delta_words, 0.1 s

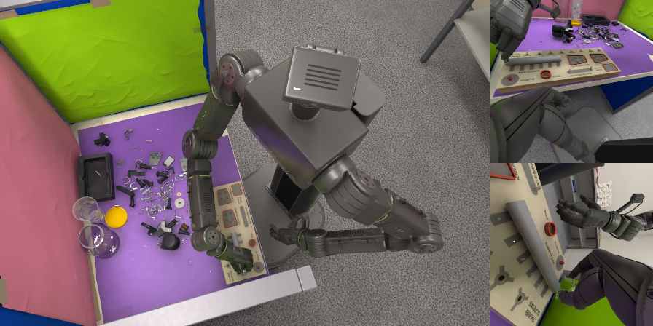R 49 1322 138, 16 78 -60, 97 -2 24, 12, tips 13 21 104, 13 54 105, 5 37 57, -8 35 50, -18 34 45. L 191 1344 303, 8 73 68, 88 -38 30, 81, tips 13 10 103, 18 -89 104, 3 -90 105, -11 -90 102, -24 -88 86. Base. Camera 1385, 4 93 36, 100 -4 0

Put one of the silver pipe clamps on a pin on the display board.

R left 1 down 7 near 1 tipaway 1 ccw 2 close 12t500506499i501494498m500500500r500500500l500500500 L right 0 B500500500
